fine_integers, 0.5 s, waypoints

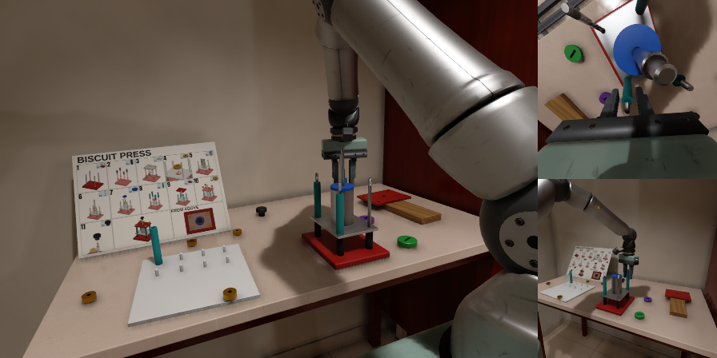R 590 -137 156, 0 0 -100, 37 93 0, 30. Base. Camera -114 316 387, 92 -31 -24, -34 -94 -6
59023,-13710,15632,5908,30852,0,2976,0,0,0

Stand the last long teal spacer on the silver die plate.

59028,-13577,21282,5909,30859,-17,3976,0,-14,0
